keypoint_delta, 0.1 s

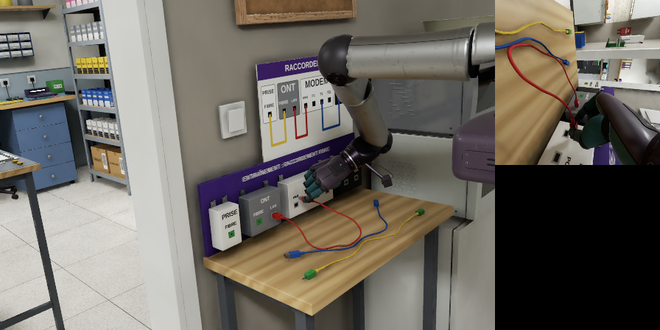R 133 436 1214, -58 67 47, -64 -2 -77, 2, tips 16 35 124, 16 60 125, 6 45 63, -10 43 57, -22 42 52. Base. Camera 522, -2 26 96, 100 8 0

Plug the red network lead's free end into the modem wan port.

R498519503496499494502499501t501508498i501493498m500500500r499500499l501499500 B500500500
